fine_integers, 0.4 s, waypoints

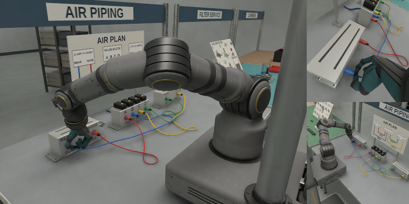R 500 238 38, 34 40 -85, -14 -87 -47, 0, tips 15 30 91, 19 45 93, 6 38 53. Base. Camera -101 592 450, 57 -74 -35, -79 -61 1
49958,23809,3751,-26351,3038,-4207,0,1480,2994,9082,1942,4523,9281,576,3786,5259,0,0,0

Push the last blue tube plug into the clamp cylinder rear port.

49923,23931,4339,-26345,3013,-4230,1960,1359,1694,9155,1417,6220,9153,477,3685,6117,-6,0,1
